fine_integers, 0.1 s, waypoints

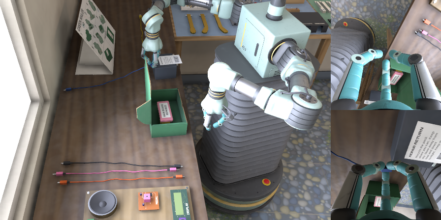R 484 -226 905, 0 0 -100, -89 46 0, 10, tips 0 -11 145, 9 5 144, -15 9 147. L 406 294 969, 0 0 -100, 76 64 0, 17, tips 0 17 147, 14 -8 147, -14 -8 146. Base. Camera 877 1084 1892, -25 -68 -69, -95 31 3
48365,-22577,90548,16248,-26868,38,1003,0,-1097,14478,935,468,14405,-1540,855,14681,40624,29414,96945,13232,28467,2,1660,0,1665,14699,1413,-837,14683,-1388,-763,14643,0,0,0

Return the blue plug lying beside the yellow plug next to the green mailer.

46023,-17204,88882,15990,-27044,-1,0,0,-634,14267,442,264,14170,-326,167,14078,40633,29372,96960,13181,28460,-90,1674,0,1643,14690,1445,-754,14691,-1414,-776,14655,42,-68,7
